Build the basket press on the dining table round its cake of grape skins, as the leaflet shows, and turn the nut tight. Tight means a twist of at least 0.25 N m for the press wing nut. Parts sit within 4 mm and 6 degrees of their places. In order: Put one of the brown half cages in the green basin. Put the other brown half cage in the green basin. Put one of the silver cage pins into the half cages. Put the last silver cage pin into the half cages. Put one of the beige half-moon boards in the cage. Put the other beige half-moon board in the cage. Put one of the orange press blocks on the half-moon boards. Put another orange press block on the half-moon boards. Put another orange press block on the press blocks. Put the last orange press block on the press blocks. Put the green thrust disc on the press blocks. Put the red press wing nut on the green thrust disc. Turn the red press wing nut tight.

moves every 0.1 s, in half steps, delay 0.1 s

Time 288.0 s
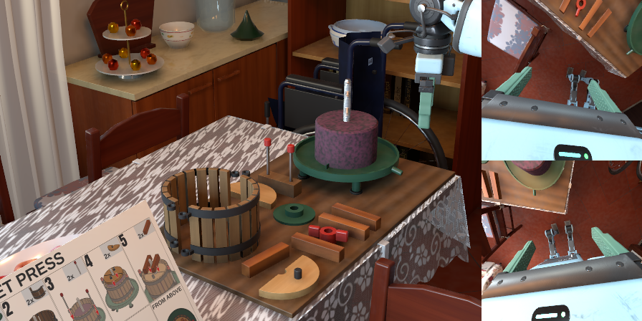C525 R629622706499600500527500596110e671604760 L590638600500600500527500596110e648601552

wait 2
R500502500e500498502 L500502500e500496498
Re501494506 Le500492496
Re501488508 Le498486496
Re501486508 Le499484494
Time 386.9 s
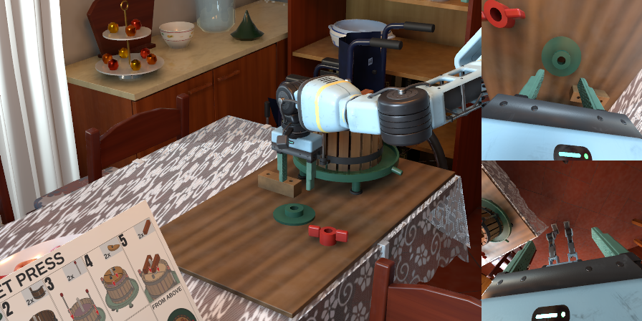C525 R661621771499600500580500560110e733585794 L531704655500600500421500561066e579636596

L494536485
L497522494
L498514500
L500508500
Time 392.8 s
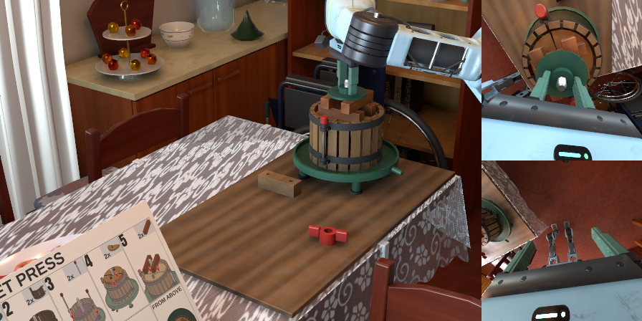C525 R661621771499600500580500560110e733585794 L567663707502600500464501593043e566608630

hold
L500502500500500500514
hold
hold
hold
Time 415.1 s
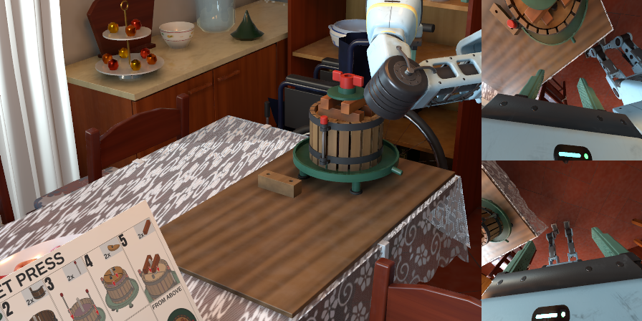C525 R661622771499600500580500560110e733585794 L587643670500600500600500500065e575624602

hold
hold
hold
hold
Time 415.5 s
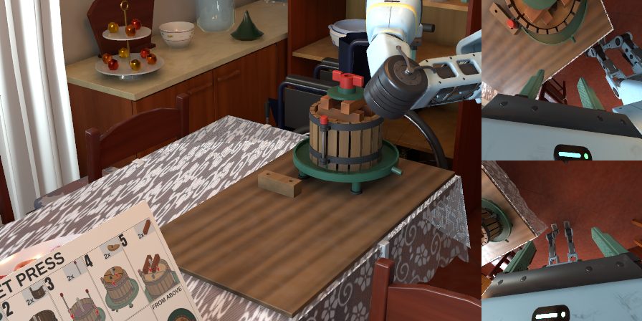C525 R661621771499600500580500560110e733585794 L587644670500600500600500500065e575624602

hold
hold
hold
hold
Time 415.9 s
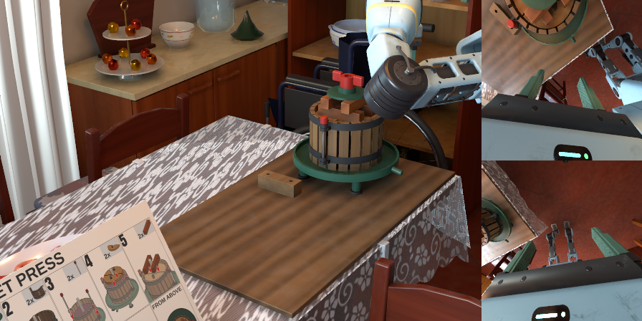C525 R661621771499600500580500560110e733585794 L587644670500600500600500500065e575624602

done
